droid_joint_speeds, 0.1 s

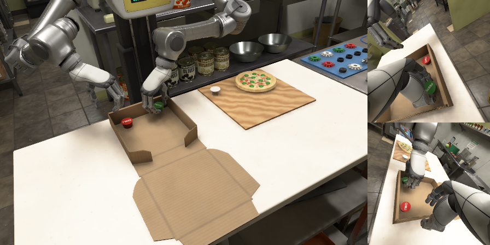R joints 17 52 -6 118 75 -81 -19, 559 -345 129, 0 0 -100, 58 82 0, 45, tips 14 20 134, 25 81 136, 7 82 136, -11 82 131. L joints 60 13 -71 95 55 -66 11, 529 -172 43, -3 14 -99, -20 97 14, 31, tips 15 -26 134, 25 -73 135, 6 -74 135, -11 -67 131. Torso joints 801. Base. Camera 1325 -444 579, -73 34 -60, 47 88 -8

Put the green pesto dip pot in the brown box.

[0.00, 0.00, 0.00, 0.00, 0.00, 0.00, 0.00, 0.56, 0.000, 0.000, 0.000, 0.000, 0.000, 0.000, 0.000, 0.000, 0.000, 0.000, 0.000, 0.000, -0.07, -0.03, -0.05, -0.07, -0.06, 0.07, -0.04, 0.84, 0.000, 0.000, 0.000, 0.000, 0.000, 0.000, 0.000, 0.000, 0.000, 0.000, 0.000, 0.000, 0.000, 0.000, 0.000, 0.00]
